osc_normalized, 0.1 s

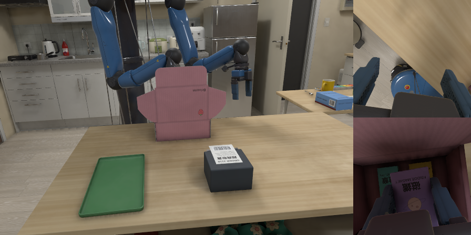R 446 -113 922, 37 -28 -89, -55 -83 3, 54. L 538 225 919, 13 -5 -99, -1 -100 5, 94. Base. Camera 1206 -751 1247, -72 60 -35, 65 76 -4

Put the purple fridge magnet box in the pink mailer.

[0.023, 0.017, -0.007, 0.000, -0.014, -0.024, 0.07, 0.000, 0.000, 0.000, 0.000, 0.000, 0.000, -1.00, 0.000, 0.000, 0.000]
